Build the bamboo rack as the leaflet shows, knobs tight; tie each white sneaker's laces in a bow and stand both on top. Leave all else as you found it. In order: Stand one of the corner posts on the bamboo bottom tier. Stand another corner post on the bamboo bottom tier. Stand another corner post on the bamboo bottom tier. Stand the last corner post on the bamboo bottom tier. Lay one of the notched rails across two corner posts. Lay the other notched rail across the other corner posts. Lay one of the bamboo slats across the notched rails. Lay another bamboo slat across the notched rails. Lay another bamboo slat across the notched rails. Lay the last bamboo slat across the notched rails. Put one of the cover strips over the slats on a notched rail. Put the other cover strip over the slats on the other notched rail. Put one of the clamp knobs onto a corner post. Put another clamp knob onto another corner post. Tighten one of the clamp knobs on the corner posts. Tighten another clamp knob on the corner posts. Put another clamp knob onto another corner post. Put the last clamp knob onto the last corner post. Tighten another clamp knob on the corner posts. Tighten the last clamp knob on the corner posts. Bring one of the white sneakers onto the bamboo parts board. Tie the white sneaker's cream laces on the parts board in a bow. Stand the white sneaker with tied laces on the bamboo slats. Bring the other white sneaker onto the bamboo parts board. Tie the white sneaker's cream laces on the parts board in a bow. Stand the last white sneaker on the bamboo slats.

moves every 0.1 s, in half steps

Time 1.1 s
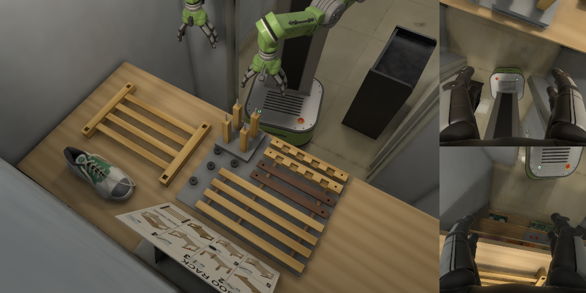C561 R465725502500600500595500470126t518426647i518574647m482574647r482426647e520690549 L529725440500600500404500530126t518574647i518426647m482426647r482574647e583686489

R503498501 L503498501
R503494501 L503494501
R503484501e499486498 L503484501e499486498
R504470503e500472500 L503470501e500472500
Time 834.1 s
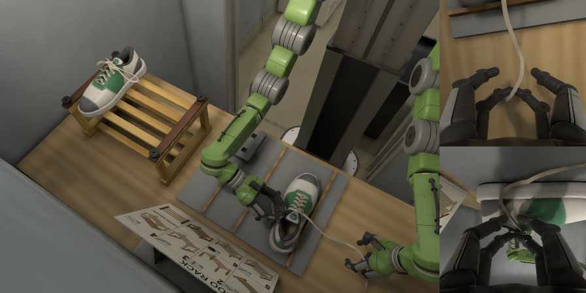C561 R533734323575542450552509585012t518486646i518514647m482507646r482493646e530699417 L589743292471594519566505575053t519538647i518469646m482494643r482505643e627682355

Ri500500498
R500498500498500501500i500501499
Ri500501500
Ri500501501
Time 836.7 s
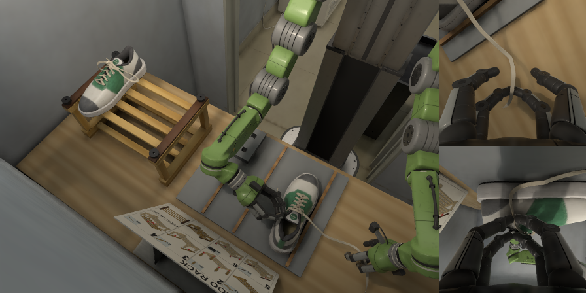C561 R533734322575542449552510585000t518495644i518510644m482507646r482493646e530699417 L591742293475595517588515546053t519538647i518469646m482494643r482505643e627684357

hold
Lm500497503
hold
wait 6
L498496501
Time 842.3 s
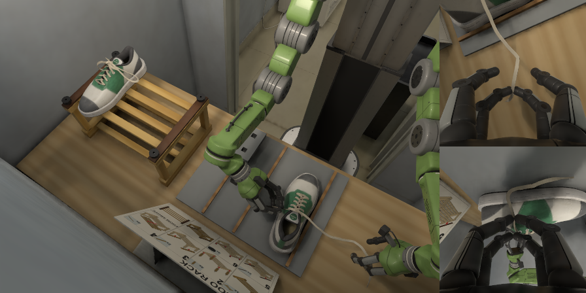C561 R530732327564564457553504585000t518495644i518510644m482507646r482493646e533699418 L591734292466591522580516558053t519538647i518469646m482493643r482507643e629679354

Rm500503501r500497501
Rm500510500r500491500
Rr500491500
Rm500511500r500490500
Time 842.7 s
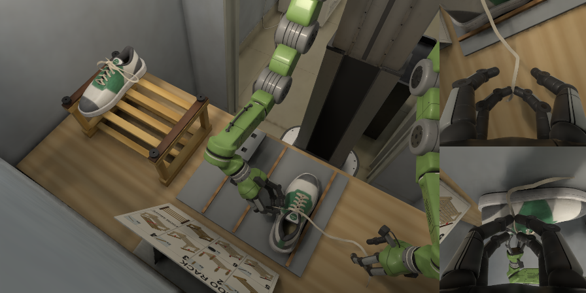C561 R530732327564564458553504585000t518495644i518510644m482515646r482485646e533699418 L591735292466591522580516558053t519538647i518469646m482493643r482507643e629679354

Rm500507501r500492501
hold
Rr500497500
hold
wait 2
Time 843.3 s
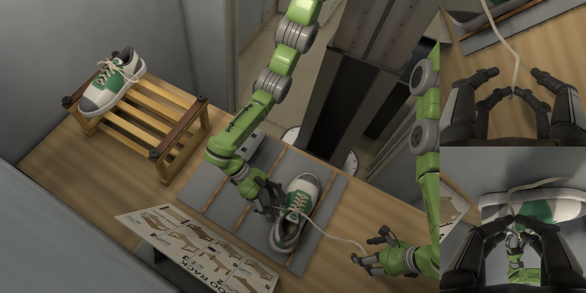C561 R530732327564564457553504585000t518495644i518510644m482521647r482479647e533699418 L591735292466591522580516558053t519538647i518469646m482493643r482507643e629679354

R501500506508500512500 L504490503502496499500
R501500511515502521500 L508484503503490496500
R500500513518504527500 L511480503504486495500
R500502513521504527500 L510482506505488497500
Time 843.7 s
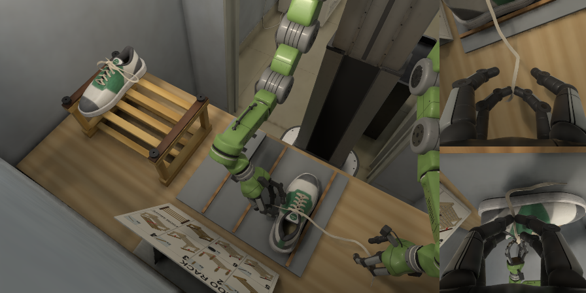C561 R530733328557573462553503585000t518495644i518510644m482521647r482479647e535699418 L592733292466592522577514562053t519538647i518469646m482493643r482507643e629677354

R502502512521502527500 L505488506504492498500
R501502511521502527500
R498502510519502528500 L500498500
R500504509518502527500
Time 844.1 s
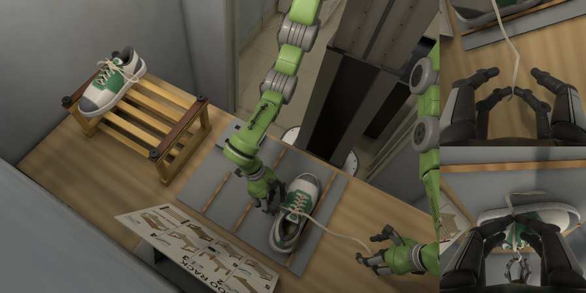C561 R530734331538589475555501583000t518495644i518510644m482521647r482479647e538697415 L593731292466591522574511566053t519538647i518469646m482493643r482507643e629677355

R503508510518502527500
R503508510519500528500
R500508509519500528500
R500508509516500528500
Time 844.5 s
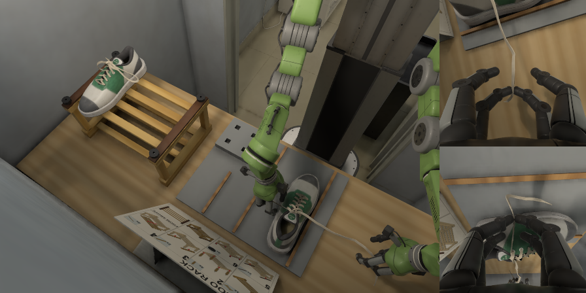C561 R530736333519597487556500583000t518495644i518510644m482521647r482479647e541696411 L593731292466591522574511566053t519538647i518469646m482493643r482507643e629676354

R499506507511500517500
R498502505
hold
hold
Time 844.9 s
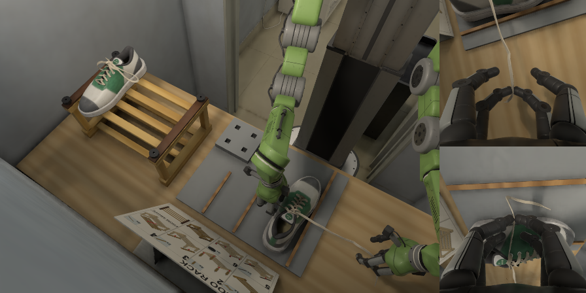C561 R530737333512599492556500583000t518495644i518510644m482521647r482479647e543695410 L593731292466591522574511566053t519538647i518469646m482493643r482507643e629676355

hold
hold
hold
hold
R496500505 L503498501
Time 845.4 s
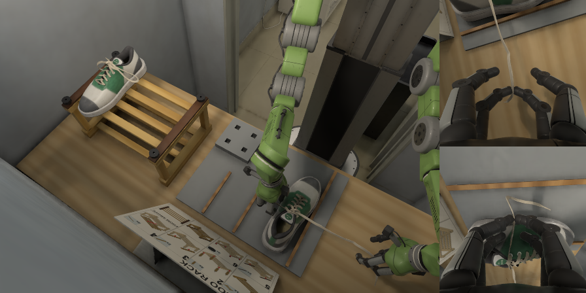C561 R529737333512599492556500583000t518495644i518510644m482521647r482479647e543695410 L593731292466591522574511566053t519538647i518469646m482493643r482507643e629677355

R495500507 L504498500
L506498499
L506498499
hold
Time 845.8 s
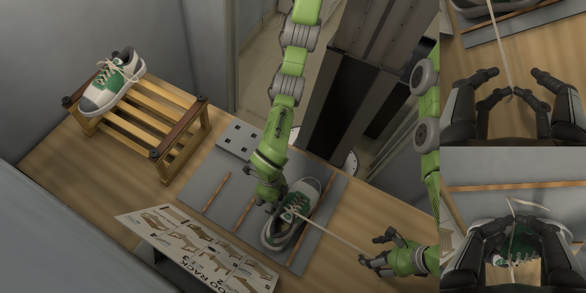C561 R529737334512599492556500583000t518495644i518510644m482521647r482479647e543695410 L595731291466591522574512566053t519538647i518469646m482493643r482507643e630676354

hold
hold
Rm500486497r500512498
Rr500513497
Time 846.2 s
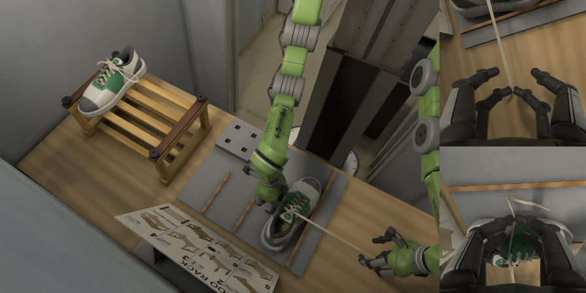C561 R529737334512599492556500583000t518495644i518510644m482515646r482484646e543695410 L595731291466591522574511566053t519538647i518469646m482493643r482507643e630676354

Rm500486497r500513497
Rm500489496r500513496
hold
Rm500495498
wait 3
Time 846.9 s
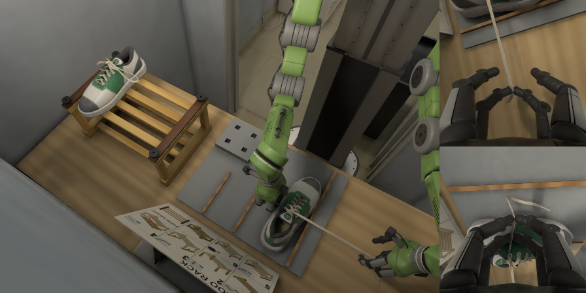C561 R529737334512599492556500583000t518495644i518510644m482506644r482494644e543695410 L595731291466591522574511566053t519538647i518469646m482493643r482507643e630676354

L496502505
L490506507
hold
L496500505
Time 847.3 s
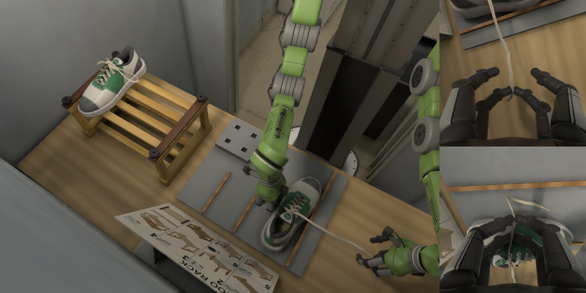C561 R529737334512599492556500583000t518495644i518510644m482506644r482494644e543695410 L594732292466591522574511566053t519538647i518469646m482493643r482507643e629677354

hold
hold
hold
hold
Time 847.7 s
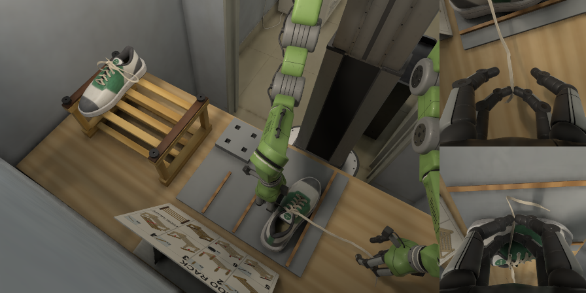C561 R529737334512599492556500583000t518495644i518510644m482506644r482494644e543695410 L593732292466591522574511566053t519538647i518469646m482493643r482507643e629677354

Rt500493502i500505502
Rt500483502i500511502
hold
Rt500490501
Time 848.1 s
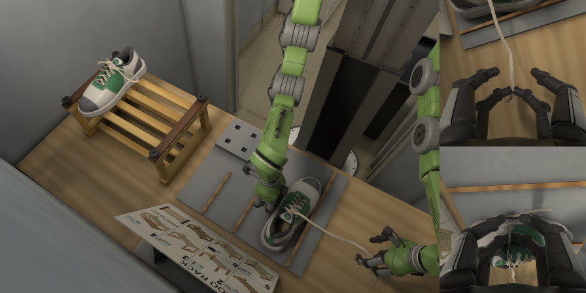C561 R529737334512599492556500583023t518480646i518519646m482506644r482494644e543695410 L593732292466591522574511566053t519538647i518469646m482493643r482507643e629677354

hold
hold
hold
hold
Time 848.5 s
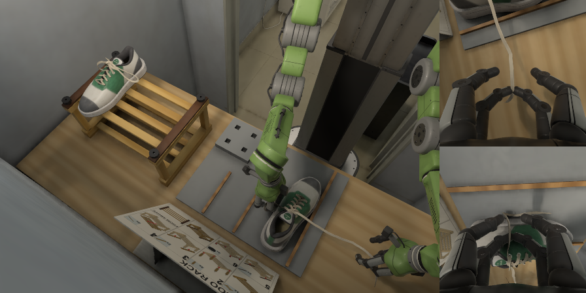C561 R529737334512599492556500583026t518479646i518521646m482506644r482494644e543695410 L593732292466591522574511566053t519538647i518469646m482493643r482507643e629677354

hold
R488502508 L497506504499498498500
R478508514 L495514503497496495500
R473512518497500499500 L495518503499494494500
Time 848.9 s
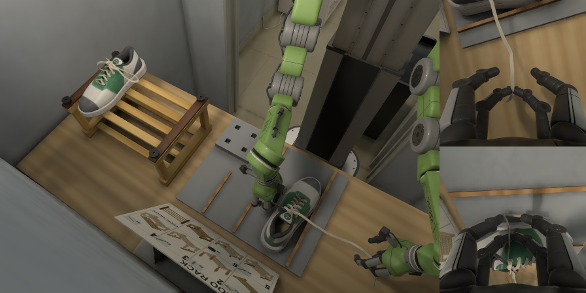C561 R527738335512599492556500583026t518479646i518521646m482506644r482494644e542696411 L593734292467592521573510567053t519538647i518469646m482493643r482507643e629678355

R473512518496500497500 L494518501499494494500
R475512517e494502505 L494518501498494492500e494518501
R474510516499500498500 L493518504496494493500e493518504
R475512517499500498500 L495518503496494493500
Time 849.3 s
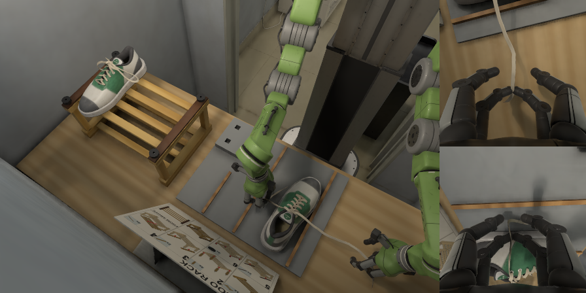C561 R521741339514599491555500583027t518479646i518521646m482506644r482494644e540697414 L592739292472594519570507571053t519538647i518469646m482493643r482507643e628681355

R475512517 L495518503497494495500
R475512517 L493516504497494495500
R475510517 L493516504499494494500
R475510517 L495516503498494492500
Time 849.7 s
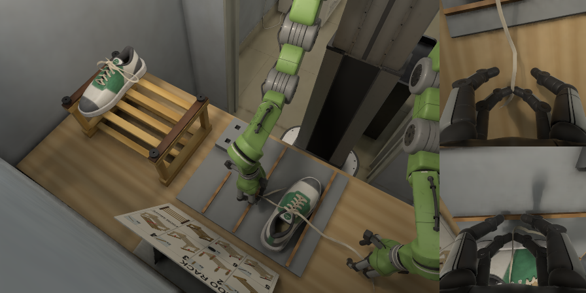C561 R516744342514599491555500583027t518479646i518521646m482506644r482494644e539698416 L590742292475595517568505574053t519538647i518469646m482493643r482507643e627682356

R474510516 L493516504496494493500
R474512516 L491518505497494495500
R477512516 L493518504497494495500
R475510517 L493516504497494495500
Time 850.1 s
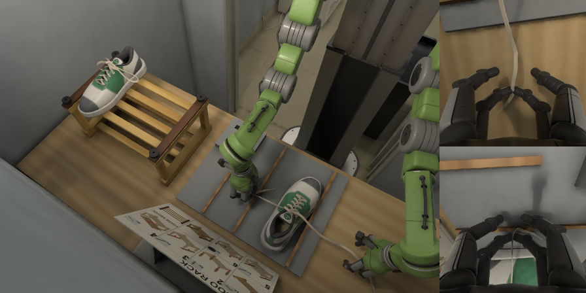C561 R510747345514599491555500583027t518479646i518521646m482506644r482494644e537699418 L589747292479597514564503576053t519538647i518469646m482493643r482507643e625684357

R475510517r500505498 L494518505497494495500
R474510516 L493516504497494495500
R477508516 L493516504497494495500
R486504512 L495508503498496496500
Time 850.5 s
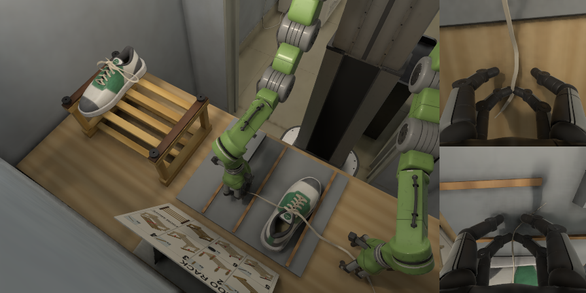C561 R505749348514599491555500583026t518479646i518521646m482506644r482494644e536700419 L588751293482598512561502579053t519538647i518469646m482493643r482507643e624685358

L499502503
hold
R501498502
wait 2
R500498500
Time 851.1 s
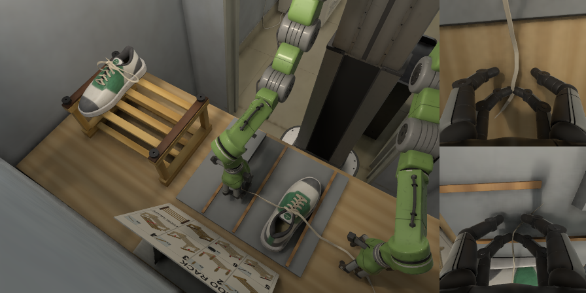C561 R505749348514599491555500583026t518479646i518521646m482506644r482494644e536700420 L587751293482598511561502579053t519538647i518469646m482493643r482507643e624686359

hold
hold
hold
R501500502 Lm500487503r500513503
hold
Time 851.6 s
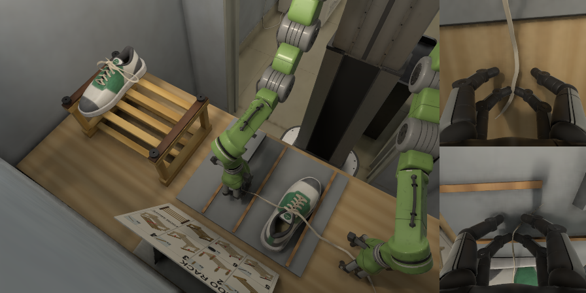C561 R505749348514599491555500583026t518479646i518521646m482506644r482494644e536700419 L587751293482598511561502579053t519538647i518469646m482492643r482508643e624686359

Lm500486503r500514503
Lm500487502r500513502
R501498502 Lm500488501r500511501
hold
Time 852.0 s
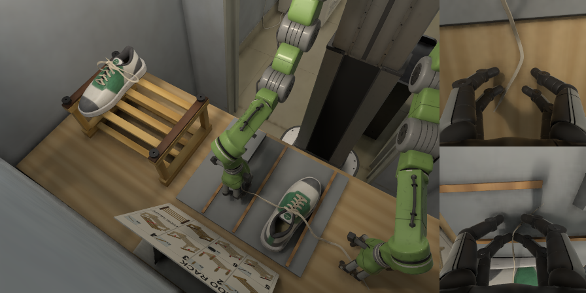C561 R505749348514599491555500583026t518479646i518521646m482506644r482494644e536700419 L587751293482598511561502579053t519538647i518469646m482475647r482525647e624686359

hold
hold
hold
R499496503505504509500
R500494504512508519500
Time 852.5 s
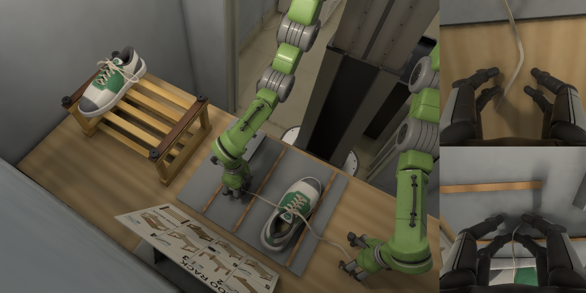C561 R505749348513599491556500583026t518479646i518521646m482506644r482494644e536700419 L587751293482598511561502579053t519538647i518469646m482470647r482529647e624686359

R501492506516510523500
R501494506516510523500
R498496505513514520500e511504487 Le498498496
R497498508508520516500
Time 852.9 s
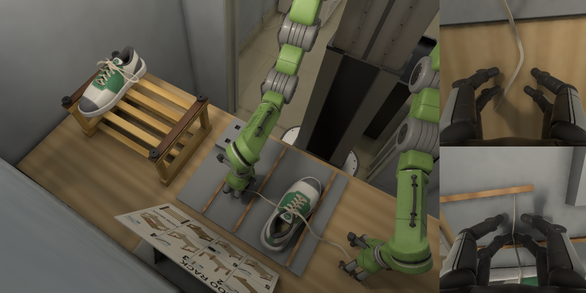C561 R504748349496600503563501578027t518479646i518521646m482506644r482494644e539699417 L588751293482598511561502579053t519538647i518469646m482470647r482529647e624686359

R497498511504526512500
R497498513501528506500
R497500513499530503500
R499500512499530503500
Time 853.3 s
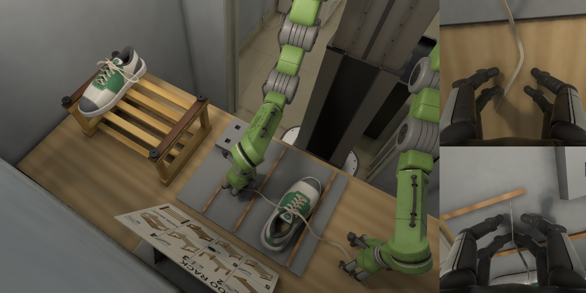C561 R503748351491599506575503566027t518479646i518521646m482506644r482494644e540700417 L587751293482598511561502579053t519538647i518469646m482470647r482529647e624686359

R499500512499530503500
R498500510497528504500
R497500506499518503500
R500500504
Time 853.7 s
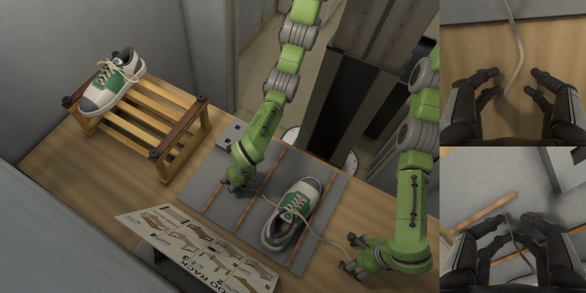C561 R503748353490599506588506548027t518479646i518521646m482506644r482494644e540700418 L587751293482598511561502579053t519538647i518469646m482470647r482529647e624686359

hold
hold
hold
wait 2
R498498501500490500500
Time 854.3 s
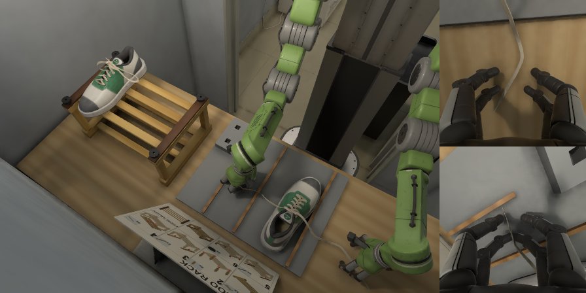C561 R503748353490599507588506548027t518479646i518521646m482506644r482494644e540700418 L587751293482598511561502579053t519538647i518469646m482470647r482529647e624686359

R497498499502480499500
R497498499502476499500
R497498499502474499500
R496498500502474499500
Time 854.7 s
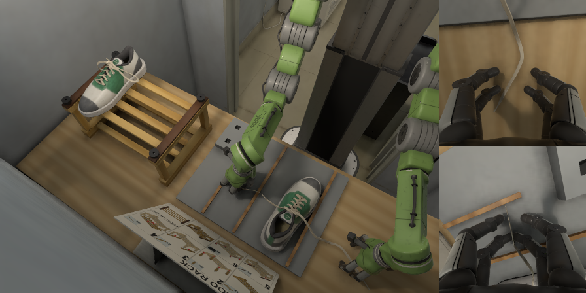C561 R502748353490599507579504561027t518479646i518521646m482506644r482494644e540700418 L587751293482598511561502579053t519538647i518469646m482470647r482529647e624686359

R496498500502476499500
R498498501502486499500
hold
hold
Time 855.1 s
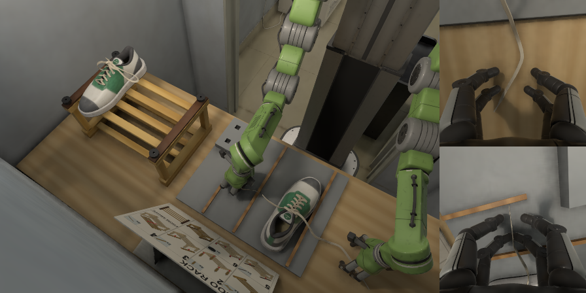C561 R502748352490599507572503570027t518479646i518521646m482506644r482494644e540700417 L587751293482598511561502579053t519538647i518469646m482470647r482529647e624686359

R499500503494498492500
R497502504489496483500
R497502506487496480500
R495502507487496480500
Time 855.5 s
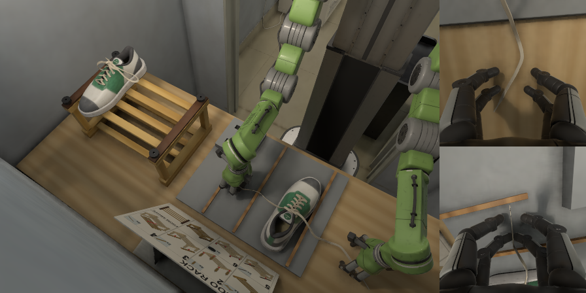C561 R502748352497600502570501571027t518479646i518521646m482506644r482494644e538700419 L588751293482598511561502579053t519538647i518469646m482470647r482529647e624686359

R494502505487494480500
R495502503488494481500
R499502503492498488500
R499500503
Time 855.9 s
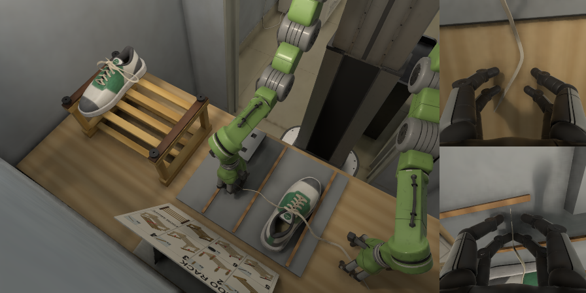C561 R501749353511599493568498573027t518479646i518521646m482506644r482494644e535701421 L587751293482598511561502579053t519538647i518469646m482470647r482529647e624686359

hold
hold
hold
Rt500517498i500489499
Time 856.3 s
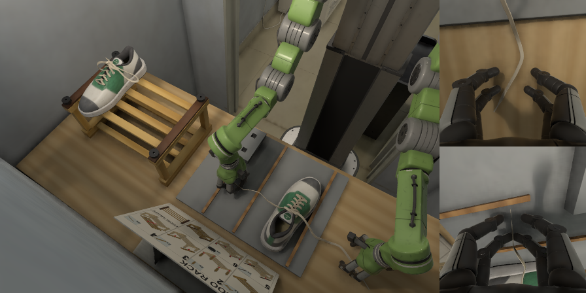C561 R501749353511599492568498573026t518479646i518521646m482506644r482494644e535701421 L587751293482598511561502579053t519538647i518469646m482470647r482529647e624686359

Rt500522494i500483494
Rt500522493i500483494
Ri500484493
Ri500487494
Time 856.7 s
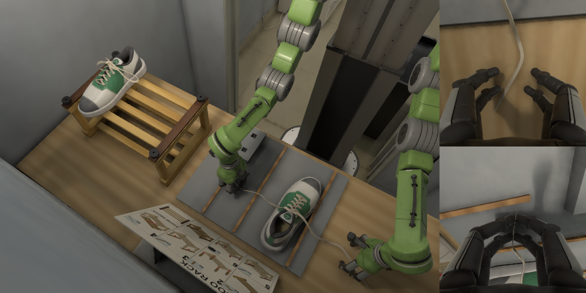C561 R501749353511599492568498573000t518498643i518509643m482506644r482494644e535701421 L587751293482598511561502579053t519538647i518469646m482470647r482529647e624686359

hold
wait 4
L483492511500498500500
L465488520500496500500
L456486527500496500500
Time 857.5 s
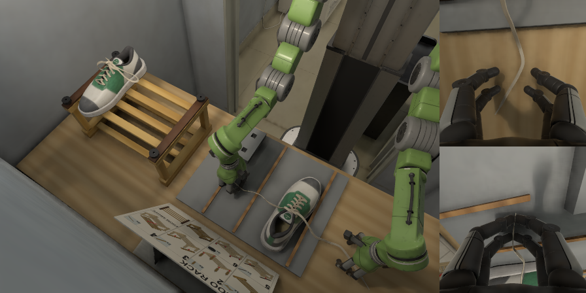C561 R501749353511599492568498573000t518497643i518509643m482506644r482494644e535701421 L584749294482598511560502580053t519538647i518469646m482470647r482529647e623685360

L454488528502496499500
L454492528
L453498527500498500500
L453500527
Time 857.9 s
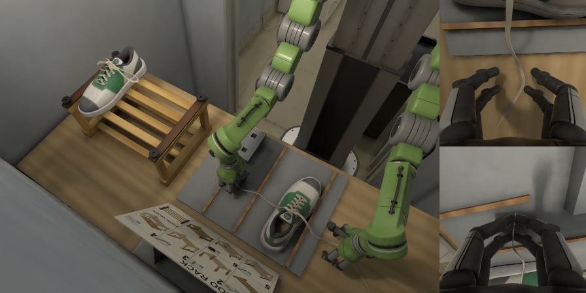C561 R501749353511599492568498573000t518497643i518509643m482506644r482494644e535701421 L575748300483598512558501581053t519538647i518469646m482470647r482529647e620685362

L454500528
L456498527
L461498525
L474498516
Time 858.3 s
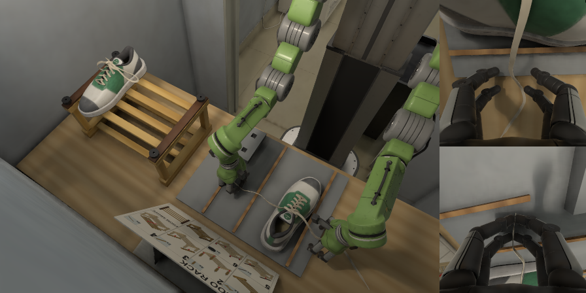C561 R501749353511599492568498573000t518497643i518509643m482506644r482494644e535701421 L565748306483598511558501581053t519538647i518469646m482470647r482529647e617684364

hold
hold
hold
hold
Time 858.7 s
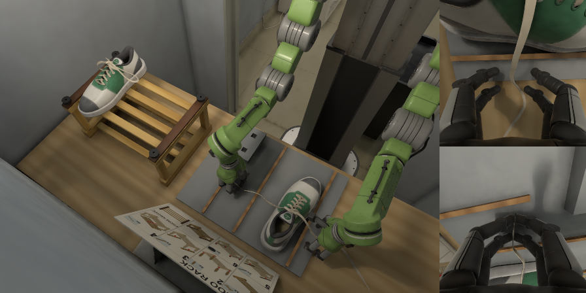C561 R501749353511599492568498573000t518497643i518509643m482506644r482494644e535701421 L563748306483598511558501581053t519538647i518469646m482470647r482529647e616684364

hold
L503498501
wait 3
Lt500481500i500508502m500508500r500492500
Lt500479500i500512500
